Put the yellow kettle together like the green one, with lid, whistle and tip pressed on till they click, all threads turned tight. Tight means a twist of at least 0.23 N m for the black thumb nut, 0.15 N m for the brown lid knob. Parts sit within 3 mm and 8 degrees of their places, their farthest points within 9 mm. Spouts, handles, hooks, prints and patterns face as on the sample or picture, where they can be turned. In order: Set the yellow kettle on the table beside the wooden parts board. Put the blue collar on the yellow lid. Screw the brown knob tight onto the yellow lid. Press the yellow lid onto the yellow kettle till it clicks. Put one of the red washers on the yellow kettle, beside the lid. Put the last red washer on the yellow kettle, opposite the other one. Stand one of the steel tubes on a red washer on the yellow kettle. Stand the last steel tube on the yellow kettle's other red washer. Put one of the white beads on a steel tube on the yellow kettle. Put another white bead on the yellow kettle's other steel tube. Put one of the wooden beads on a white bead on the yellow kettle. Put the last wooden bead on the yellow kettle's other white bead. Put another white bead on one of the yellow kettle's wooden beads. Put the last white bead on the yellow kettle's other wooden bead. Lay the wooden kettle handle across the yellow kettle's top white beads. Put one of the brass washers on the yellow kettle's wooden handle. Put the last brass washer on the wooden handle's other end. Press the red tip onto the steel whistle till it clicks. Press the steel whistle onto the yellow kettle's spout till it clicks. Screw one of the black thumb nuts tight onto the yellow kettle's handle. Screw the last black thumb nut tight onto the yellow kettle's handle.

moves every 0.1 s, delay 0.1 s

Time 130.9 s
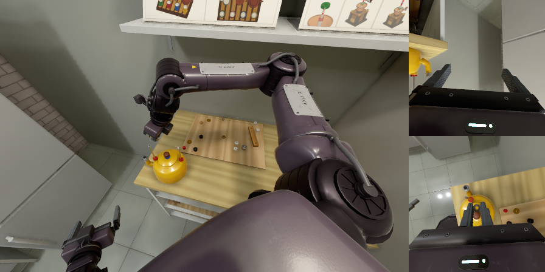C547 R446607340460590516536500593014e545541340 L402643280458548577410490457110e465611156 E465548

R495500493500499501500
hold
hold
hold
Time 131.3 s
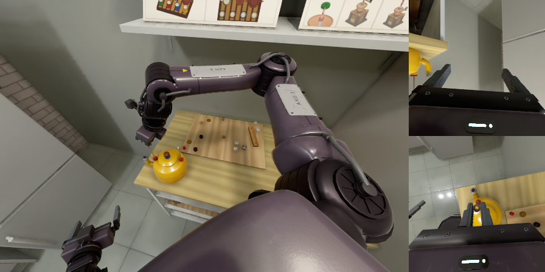C547 R443607337459590515535500594014e544541340 L402643280458547577410490457110e465611156 E465548

hold
hold
hold
R502500500
hold
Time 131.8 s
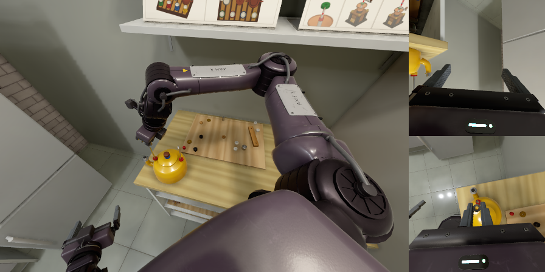C547 R443607337459590515535500594014e544541340 L402643280458548577410490457110e465611156 E465548

hold
hold
R495500501
R490501502
R491503502
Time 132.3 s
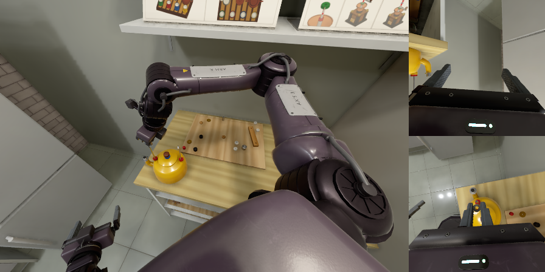C547 R443607338459590515535500594014e543542340 L402643280458547577410490457110e464611156 E465548

R495503501
R499503499
R501503499
R501504499
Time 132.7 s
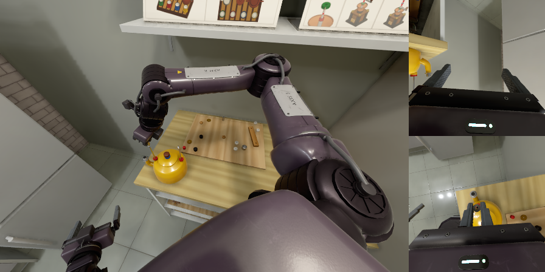C547 R440609339459590515535500594014e541542340 L402643280458548577410490457110e465611156 E465548

R501504499
R500503499
hold
R501499499
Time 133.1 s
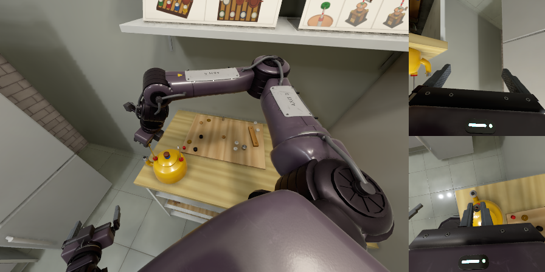C547 R440611339459590515535500594014e541543340 L402643280458548577410490457110e465611156 E465548

hold
hold
hold
R500505499
R500512499
